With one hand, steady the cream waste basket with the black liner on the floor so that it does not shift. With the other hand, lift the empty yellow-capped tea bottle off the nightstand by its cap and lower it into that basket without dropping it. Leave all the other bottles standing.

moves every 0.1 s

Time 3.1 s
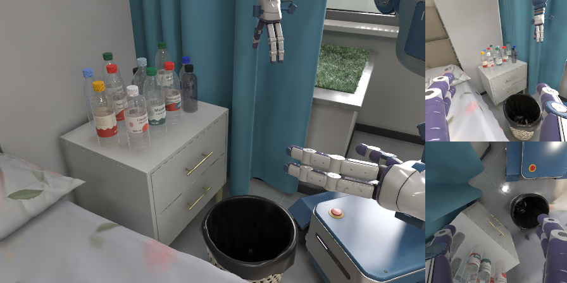C532 R540571496501600501530500405126t500425646i512574647m488574647e598474543 L543563344447518583584521549126t500575645i512426647m488426647e630495320

R503500503 L502498501
hold
hold
R504499503500500499500 L503499500
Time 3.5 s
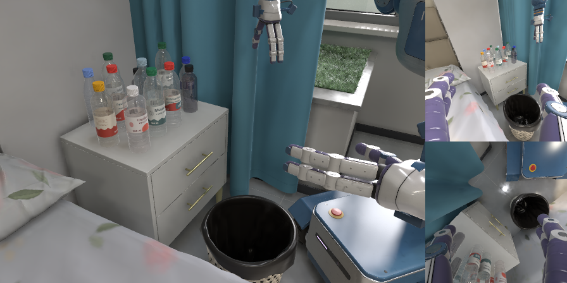C532 R540571496501600501531500405126t500425646i512574647m488574647e598474542 L542563345447518583584521549126t500575645i512426647m488426647e629495320

hold
hold
hold
hold
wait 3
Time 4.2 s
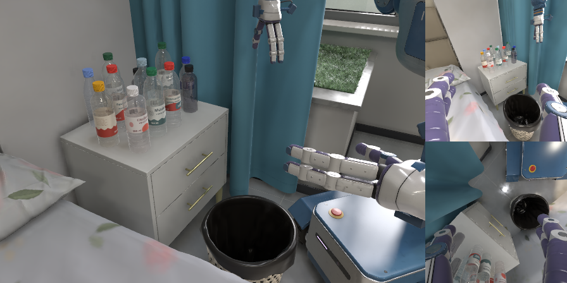C532 R540571496502600501531500405126t500425646i512574647m488574647e598474542 L543563345447518583584521549126t500575645i512426647m488426647e630495320

hold
hold
hold
hold
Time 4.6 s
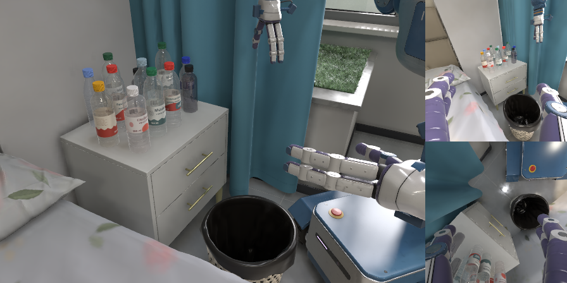C532 R540571496502600501531500405126t500425646i512574647m488574647e598474542 L543563345447518583584521549126t500575645i512426647m488426647e630495320

hold
hold
hold
R502499503500502500500t500501500i500499500m500499500 L502500500t500499500i500501500m500501500
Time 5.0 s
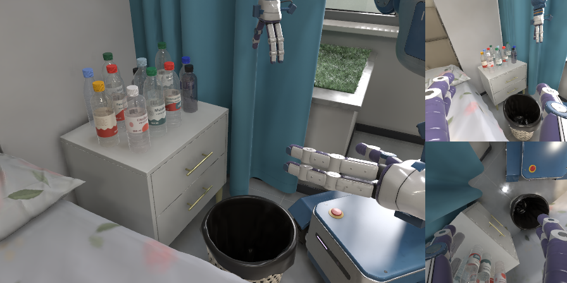C532 R540571496502600501531500405126t500425646i512574647m488574647e598474542 L543563345447518583584521549126t500575645i512426647m488426647e630495320

R495497500499507501500t500512500i500488500m500488500 L503504503501499499500t500488500i500512500m500512500
R485495496497514502500 L504509507502498497500i500512500m500512500
R475494492496521503500t500510499i500490499m500490499 L505515510502496495500t500489500i500511500m500511500
R467492489496526503500t500507499i500490499m500490499 L505519513502495494500t500493499i500511499m500511499
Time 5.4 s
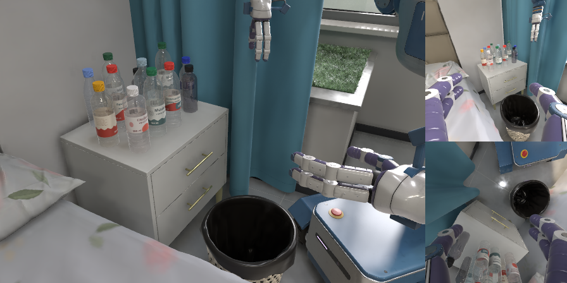C532 R531569492498600497507497400105t500438646i512560647m488560647e595470535 L543569349445519581583516553106t500562646i512439647m488439647e629495320

R463491487495529503500t500506500i500489500m500489500 L506522515503495494500t500494500i500511500m500511500
R461491486494530504500t500506500i500488500m500488500 L506525517504495493500t500494500i500511500m500511500
R460492486493531504500t500506500i500488500m500488500 L507527519504494491500t500494500i500512500m500512500
R461491487492532504500t500507500i500488500m500488500 L507528520503494491500t500493500i500512500m500512500
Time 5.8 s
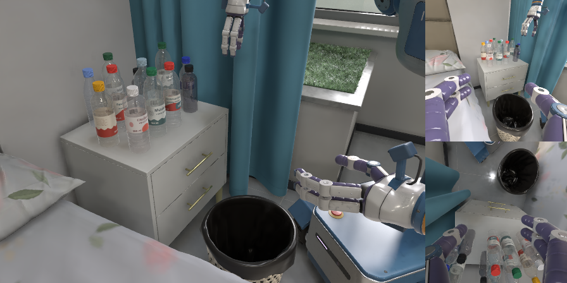C532 R513566486492599492463489408083t500445646i512546647m488546647e588466520 L545580356441520578580503560084t500555646i512454647m488454647e625498321

R461490488491532505500t500508500i500488500m500488500 L507528519503494491500t500492500i500512500m500512500
R462490489490530505500t500509500i500495500m500495500 L507528519503494491500t500491500i500511500m500511500
R463490491488530505500t500509500i500495500m500495500 L507528519503494491500t500491500i500505500m500505500
R463490493487530505500t500509500 L507528519503493491500t500491500i500505500m500505500
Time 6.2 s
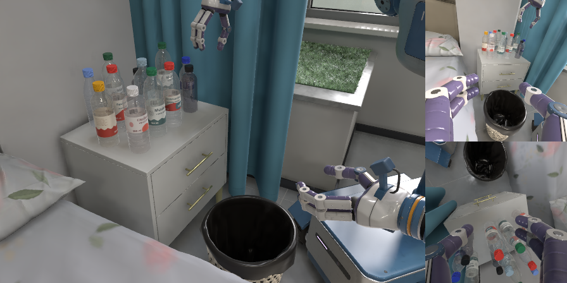C532 R496562481480597483428474436065t500456646i512538647m488538647e582467513 L547593364437525574574490567063t500544646i512464647m488464647e618502324

R464491495486529505500t500504500i500499500m500499500 L507528519503493491500t500491500
R466491495486528505500t500506499i500493499m500493499 L506527519503494491500t500498500
R467490496485528506500t500504500i500499500m500499500 L505527519503494490500t500488498i500511498m500511498
R467490496485528507500t500508499i500494499m500494499 L505528518503494490500t500496499i500503499m500503499
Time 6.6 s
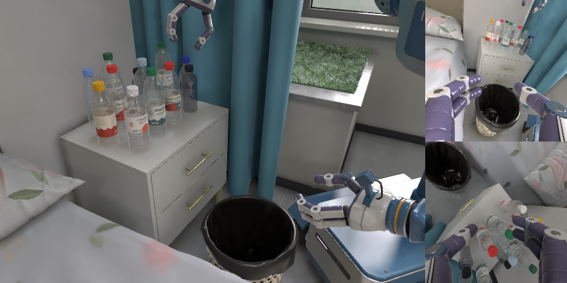C532 R480558478464590475412459477054t500462645i512534646m488534646e577471510 L549605373434530569565476572046t500535645i512471646m488471646e609507330

R467491497485529507500t500501500i500502500m500502500 L504529518502494490500t500486497i500508498m500508498
R468491498485528507500 L502529517502493490500t500501501i500495501m500495501
R468491498484527507500 L501530516502492490500
R468490499483527507500 L500530515502492490500
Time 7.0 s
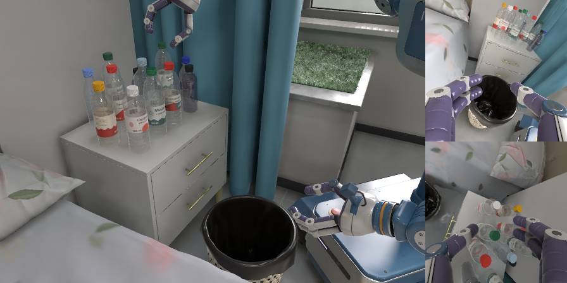C532 R464555476446580474416451523055t500463645i512535646m488535646e573473507 L549619380432538563553465577047t500533645i512469646m488469646e599514339

R468491499483527507500 L497530514500491489500
R468491499483526507500 L494529513498491488500
R467491499482526507500 L490528514496491486500
R467491499481525507500 L487525514495490485500
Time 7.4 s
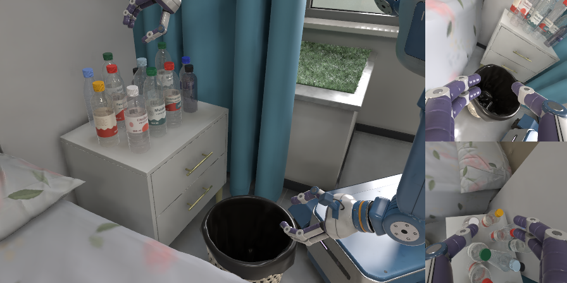C532 R449551475430568479438456565055t500463645i512535646m488535646e568478502 L545632385434553553535459584049t500534646i512467647m488467647e590520352

R468491499481524507500 L486521513493490484500
R469491499480523507500 L485518512491490484500
R470491500480521507500 L486515511490491484500
R471492500480519507500 L488513510491492485500
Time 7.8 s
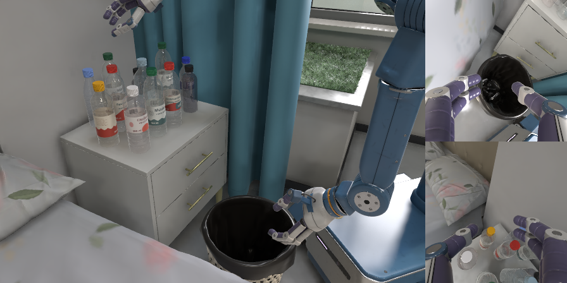C532 R434547475419556485467475591055t500463645i512535646m488535646e562486495 L539641389442573537513464592050t500534646i512467647m488467647e585517371

R473493500481517507500 L491509508492493488500
R476493500482516506500 L493506507492494491500
R482494500485513505500 L495505506494495493500
R490496501489509505500 L497503505496496495500
